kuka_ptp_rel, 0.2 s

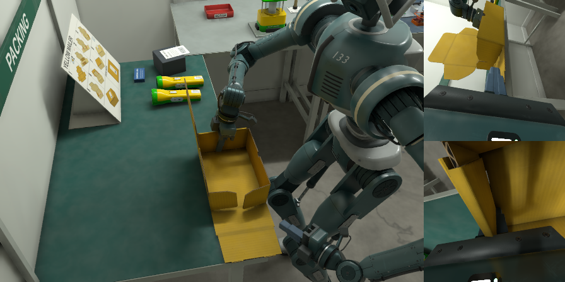R joints 48 32 -71 112 43 -93 72, 408 -92 821, 23 1 -97, 1 100 1, 9. L joints -43 56 1 102 163 -52 -42, 294 276 836, 53 -84 -9, -3 8 -100, 0. Torso joints 402. Base. Camera 603 864 1737, -13 -73 -67, -98 18 -1

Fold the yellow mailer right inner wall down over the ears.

R: PTP_REL {A1 0.07, A2 -0.01, A3 0.04, A4 0.06, A5 0.09, A6 -0.12, A7 0.01}
R: GRIP(0.0)
L: PTP_REL {A1 -1.75, A2 -9.71, A3 2.75, A4 -1.41, A5 -1.97, A6 -0.49, A7 -1.53}
SET_torso({t1 -0.8})
